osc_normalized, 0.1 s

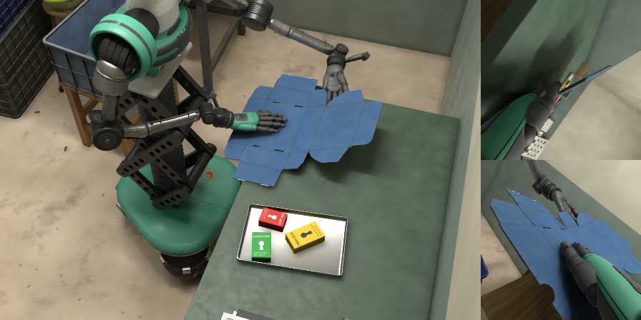R 371 -10 802, 32 17 -93, 80 49 36, 33, tips 55 104 74, 27 146 93, 4 158 96, -18 148 93, -40 123 85. L 574 154 970, -6 -76 65, -34 63 70, 30, tips 56 -104 74, 27 -144 97, 4 -154 102, -18 -145 98, -40 -124 84. Base. Camera 920 -1360 2409, -27 58 -77, 92 39 -3

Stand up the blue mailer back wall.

[0.000, 0.000, 0.000, 0.000, 0.000, 0.000, 0.66, 0.000, 0.000, 0.000, 0.000, -0.008, 0.003, 0.001, -0.015, 0.009, 0.000, -0.007, 0.002, 0.001, -0.008, 0.009, -0.078, -0.028, 0.049, 0.029, -0.197, -0.083, 0.38, -0.010, -0.003, -0.001, 0.000, 0.000, 0.000, 0.000, 0.000, 0.000, 0.000, 0.000, 0.000, 0.002, 0.006, 0.003, 0.000, 0.000, 0.000]
